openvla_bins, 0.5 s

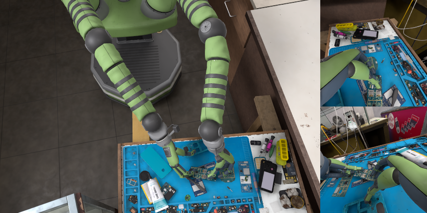R 134 225 1135, 75 30 59, -12 94 -33, 64, tips 15 1 145, 23 81 144, 6 79 143. L 221 280 1106, -26 78 57, -95 -9 -31, 19, tips 17 -16 147, 15 -66 144, 6 -35 80. Camera 1153, -4 -42 -91

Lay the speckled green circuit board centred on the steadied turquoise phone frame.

128 128 128 128 128 128 139 128 128 128 128 128 128 128 129 128 123 126 127 130 123 130 39 128 128 128 128 128 128 128 128 128
